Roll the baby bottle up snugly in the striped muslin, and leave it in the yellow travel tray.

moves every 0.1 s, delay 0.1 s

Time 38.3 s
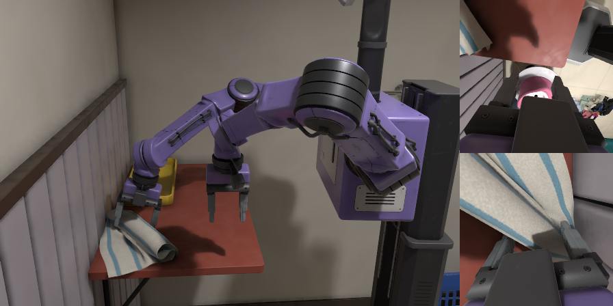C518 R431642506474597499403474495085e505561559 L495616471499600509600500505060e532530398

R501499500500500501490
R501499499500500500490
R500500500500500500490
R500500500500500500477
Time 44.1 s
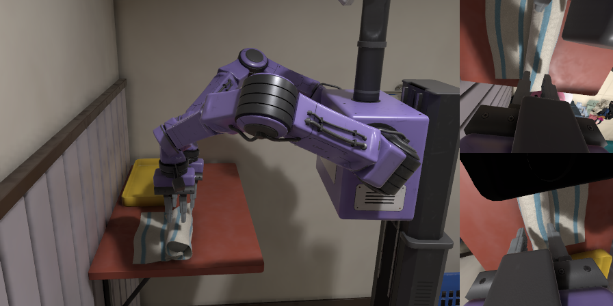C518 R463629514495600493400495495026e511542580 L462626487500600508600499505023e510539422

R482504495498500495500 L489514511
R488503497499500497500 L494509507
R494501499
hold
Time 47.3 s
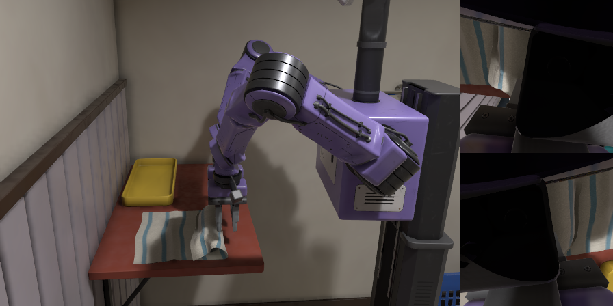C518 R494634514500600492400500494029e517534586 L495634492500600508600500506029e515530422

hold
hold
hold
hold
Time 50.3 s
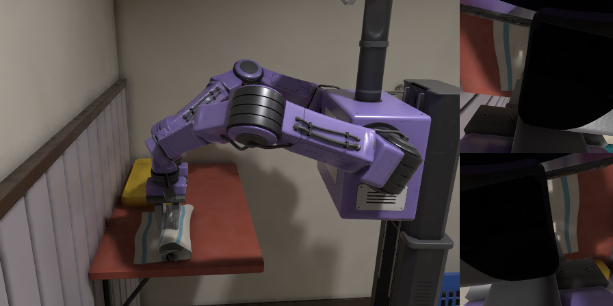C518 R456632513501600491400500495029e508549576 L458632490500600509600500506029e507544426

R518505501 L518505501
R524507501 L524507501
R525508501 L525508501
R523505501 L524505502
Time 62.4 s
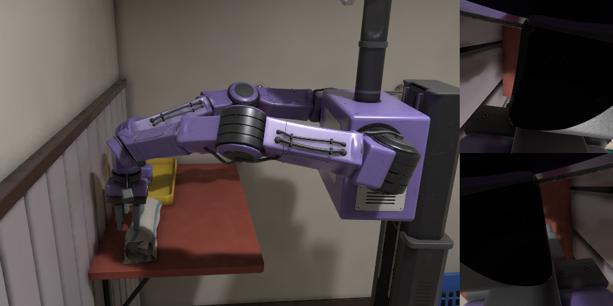C518 R429632511495599491400494494029e505565554 L431632488493599508600506506029e501556439

hold
hold
hold
hold
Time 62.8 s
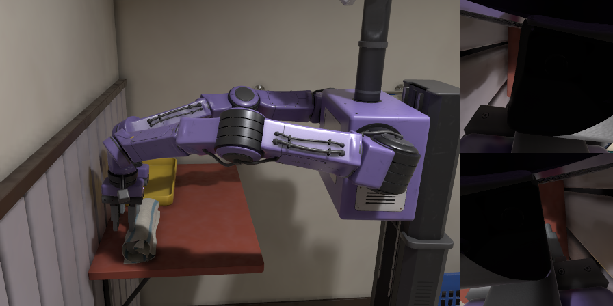C518 R428632511494599491400494494029e505566554 L430632488493599508600507506028e501556439

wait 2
R499497500500500500540
R500490500500500501540
R507489500501500504540e500478523
R518493500503501508523e502467535
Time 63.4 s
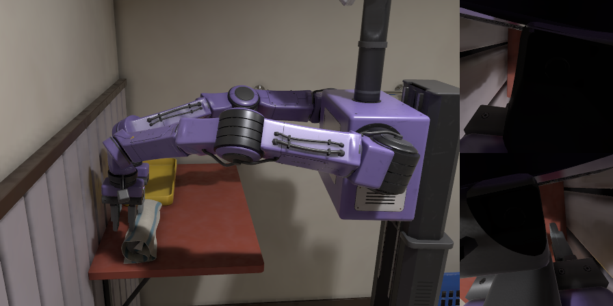C518 R428630511494599491400493495071e505562557 L429633488493599508600507506028e501556439

R530499500503501510500
R538502499503501509500
R541505499503500508500
R541507499504500508500 L499501500
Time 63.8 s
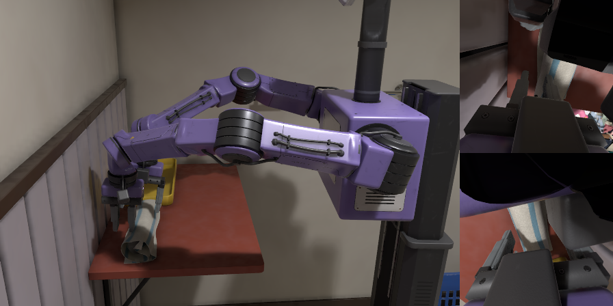C518 R439629511481598495402481495085e508548569 L429632488493599508600507506029e501557439

R535511501503500506500
R527514502e505489505
R516513501
hold
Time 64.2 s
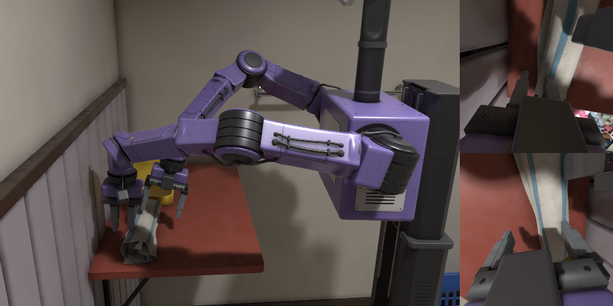C518 R451633511474597498404474495085e510541571 L429632488493599508600507506029e501557439

hold
hold
R490493499501500496500
R479488499501500491500
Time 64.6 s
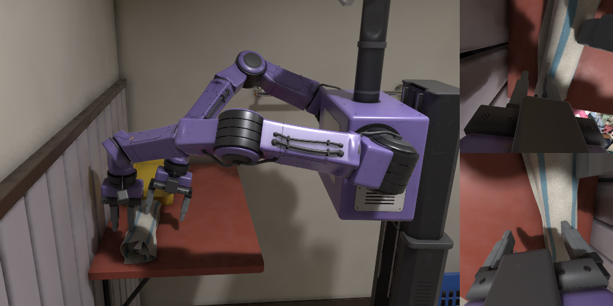C518 R452634511475597498403475495085e510542570 L429633488493599508600507506029e501557439

R466489498501500488500
R462495498501500488500 L500499498500500500531
R471506498500500491500 L502487491
R484514498500500494500 L507474482
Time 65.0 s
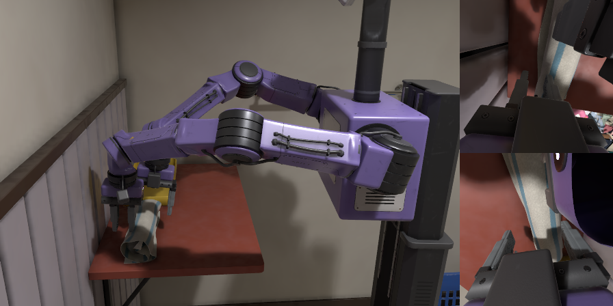C518 R440631510489599500401489495085e506554562 L429632488493599508600507506057e501556438

R494520497 L520467474501500499500e512472462
R499521495 L538470471501500498500e517469452
R501519491 L552478474501500497500e524469448
R501515489500500500467 L560484479500500497500e527471453
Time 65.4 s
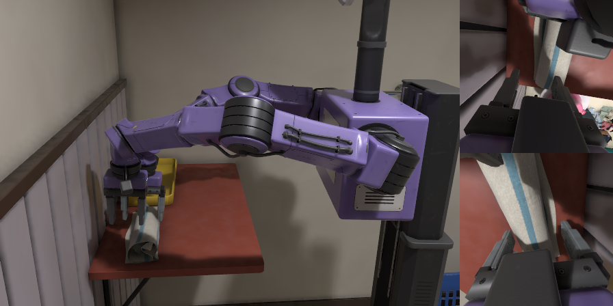C518 R437638509493600500400493495085e505560557 L438622479494599509600506506060e508544422

R500509492 L563489485
L565492489500500497500
R500501500500500501494 L566495491
L566497493e528486471
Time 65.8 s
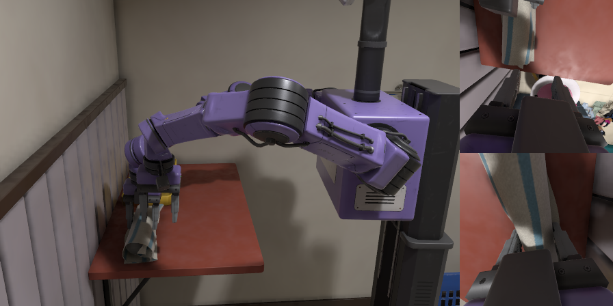C518 R437641506493600500400493495056e505562555 L461618474496599509600504506060e518535408

L565498494499501498500e527490473
L564499496499501497500
L559500497
L549500498500500498500
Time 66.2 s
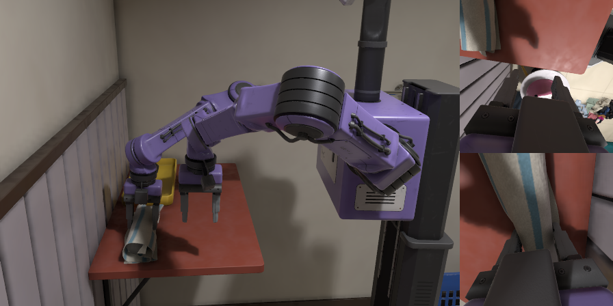C518 R437641506493600500400493494056e505562555 L485617472498600509600502505060e528532399

L531500499
hold
hold
hold
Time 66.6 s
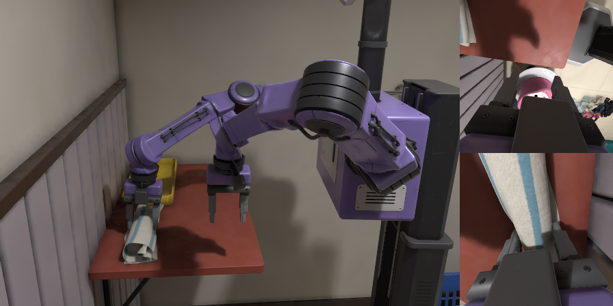C518 R437641506493600500400493494056e505562555 L495617471498600509600501505060e532530397

L500500500
R500499500
R501490500
R502479500
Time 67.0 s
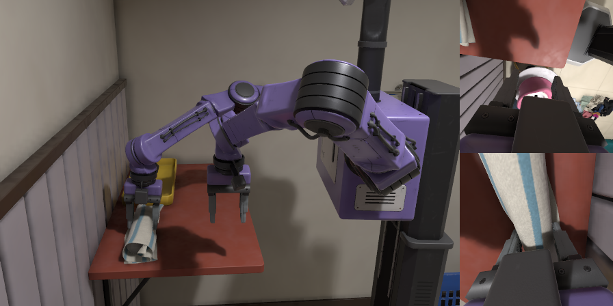C518 R437640506493600500400493494056e505561556 L495617471499600509600501505060e532530397

R508474500e502482511
R515477501
R522491501
R524504502
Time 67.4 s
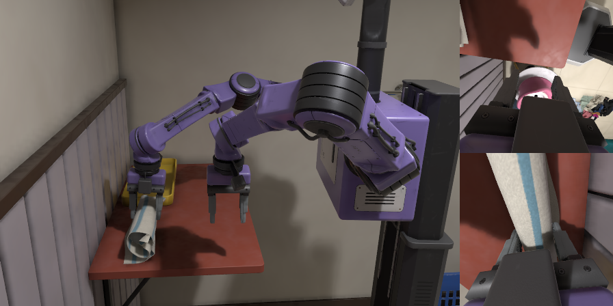C518 R442632506492600500400492495056e506554560 L495617471499600509600501505060e532531397

R524514502
R521516501
R518517501
R515516501
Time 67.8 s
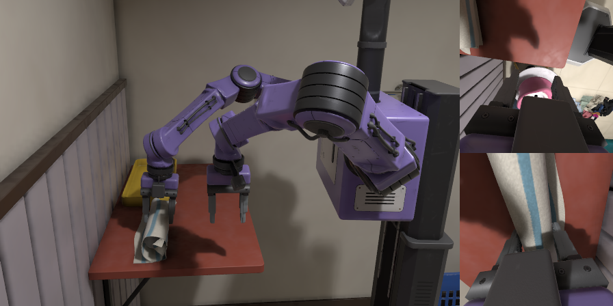C518 R450638507492600500400492495056e507551564 L495617471499600509600501505060e532531397

R510511501
hold
R501501500
hold
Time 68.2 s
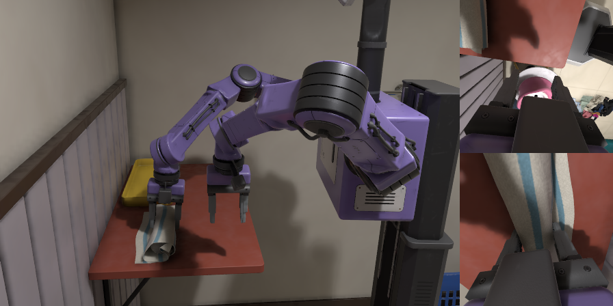C518 R452641507492600500400492495056e507551565 L495617471499600509600501505060e532531397

hold
hold
R500501500500500499522
hold
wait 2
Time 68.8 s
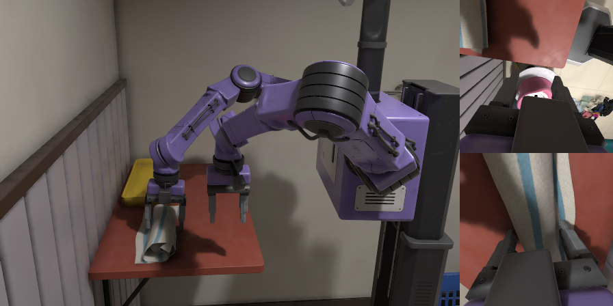C518 R452641507493600500400493495078e507552565 L495617471499600509600501505060e532531397

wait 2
R500493500
R501480500500500498500
R502470500500500496500e503490504
R504467499500500495500e502491503
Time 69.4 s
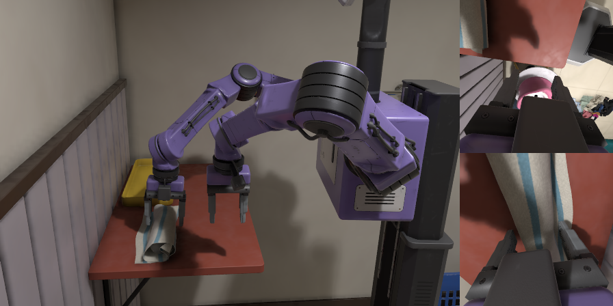C518 R453635507495600500400495494078e507549565 L495617471499600509600501505060e532531397

R508475498500500495500
R513487497
R518498495500500498460
R520502495500500500460
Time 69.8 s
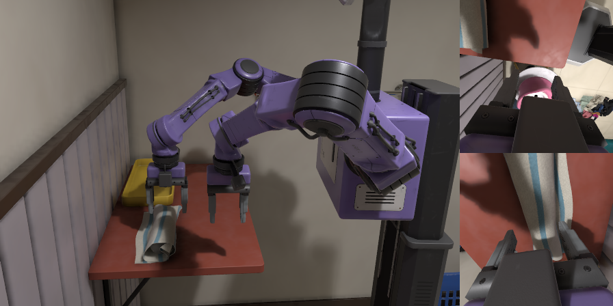C518 R457629506500600500400500494078e508546566 L495617471499600509600501505060e532530397

R516503496500500500460
R509502498500500500481
hold
hold
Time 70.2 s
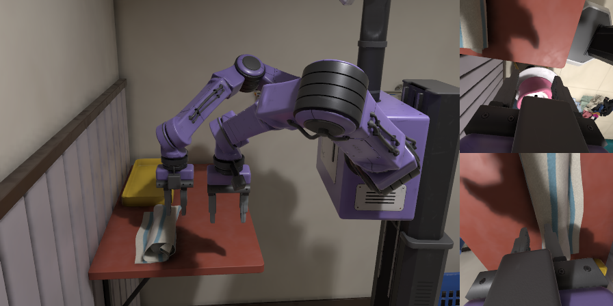C518 R461630505500600500400500495029e509544567 L495617471499600509600501505060e532530397

R500504500500500499500
R500508500
R500510500
R498508499
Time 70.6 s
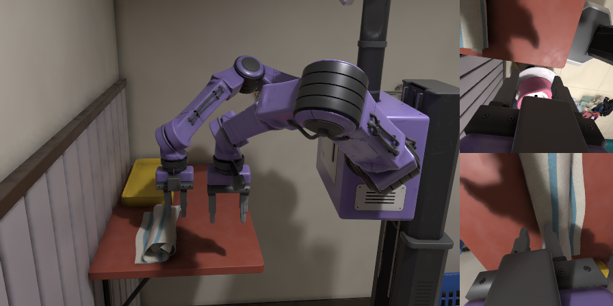C518 R461632505500600500400500495029e508545566 L495617471499600509600501505060e532530397

R491504499
R484501499
R478501499
R476502499
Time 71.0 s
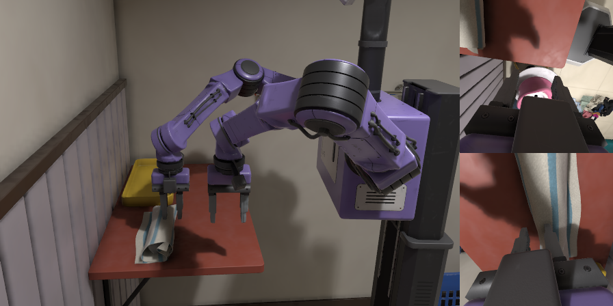C518 R456632505500600500400500495029e507548564 L496617471499600509600501505060e532530397

R476503499
R477504499
R477506499
R478508499
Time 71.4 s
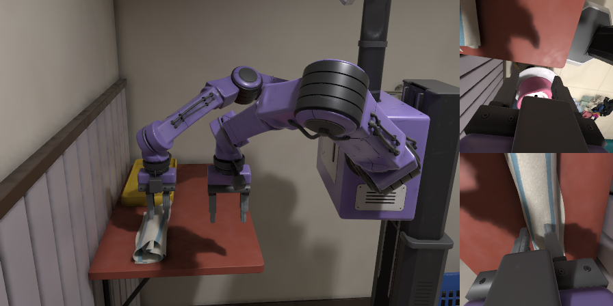C518 R447632504500600500400500495029e506554559 L496617471499600509600501505060e532530397

R479505499500500501500
R479502499500500503500
R479499499500500504500
R478500499500500504500
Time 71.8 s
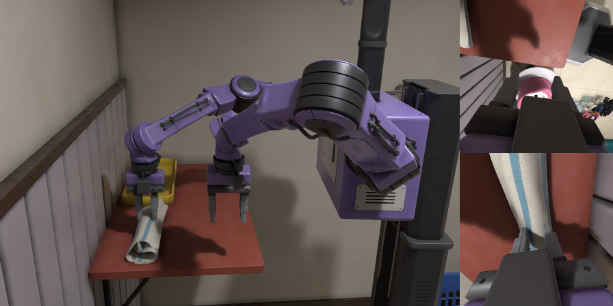C518 R440632504498600500400498495029e506559553 L496617471499600509600501505060e532530397

R477501499500500504500
R477501499500500504500
R477502499500500505500
R478502499500500505500
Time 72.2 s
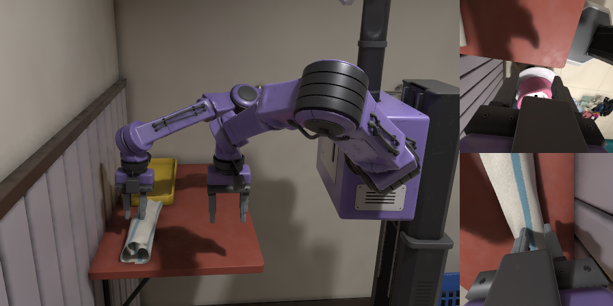C518 R432632503493600500400493495029e507565546 L495617471499600509600501505060e532530397

R485496500
R492489500500500503540
R499488500500500505540
R506492501500500509540e493462538
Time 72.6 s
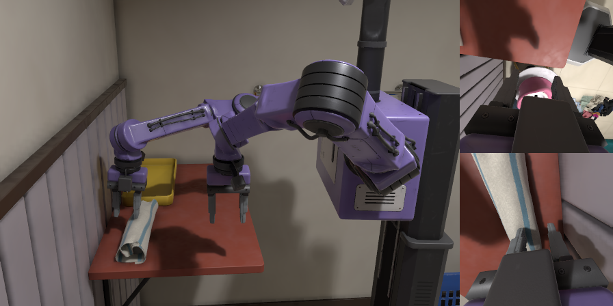C518 R428629503489599500401489495068e507566544 L495617471499600509600501505060e532530397

R513498501500500510517
R518500501499500510500
R519501501499499508500
R514501501
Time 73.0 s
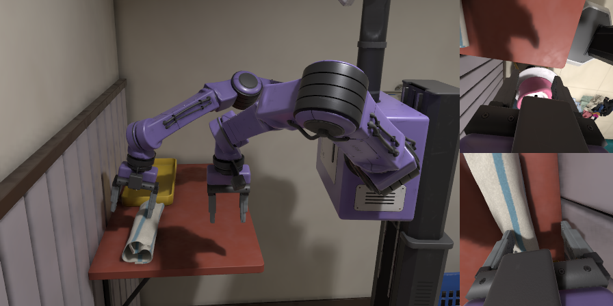C518 R433629503476597499403476495085e507552557 L495617471499600509600501505060e532531397

hold
hold
hold
hold
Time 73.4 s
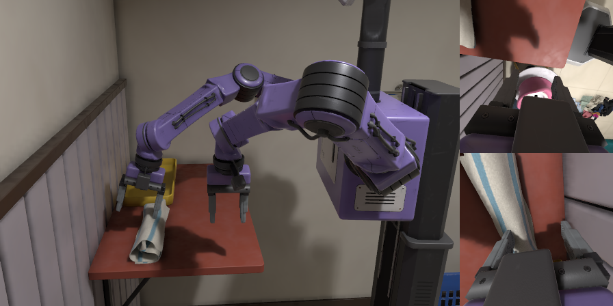C518 R435629504475597499403475494085e507550558 L495617471499600509600501505060e532531397

hold
hold
hold
R507494500
R516488501
